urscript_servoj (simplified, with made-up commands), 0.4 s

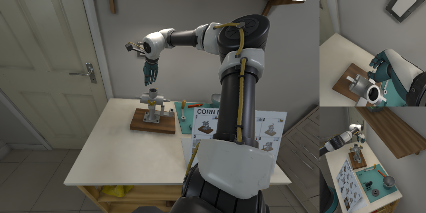R joints -13 128 76 -65 57 -133, 506 -502 250, -4 18 -98, 63 -76 -17, 18, tips 15 31 125, 20 64 125, 4 63 125, -12 63 122, -28 66 110. Torso joints 260. Base. Head -52 34. Camera 100 -75 549, 45 -65 -62, -78 -62 8
servoj([-0.2247, 2.2419, 1.3210, -1.1397, 0.9911, -2.3170])
rq_move(208)
set_thumb([0.015, 0.031, 0.125])
set_index([0.020, 0.064, 0.125])
set_middle([0.004, 0.063, 0.125])
set_ring([-0.012, 0.063, 0.122])
set_little([-0.028, 0.066, 0.110])
set_torso([0.260])
set_base([0.000, 0.000, 0.0000])
set_head([-0.9009, 0.5987])

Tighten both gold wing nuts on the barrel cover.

servoj([-0.1503, 2.1376, 1.3505, -1.2039, 1.0007, -2.7067])
set_thumb([0.014, 0.030, 0.124])
set_index([0.020, 0.063, 0.125])
set_ring([-0.012, 0.064, 0.121])
set_little([-0.028, 0.065, 0.110])
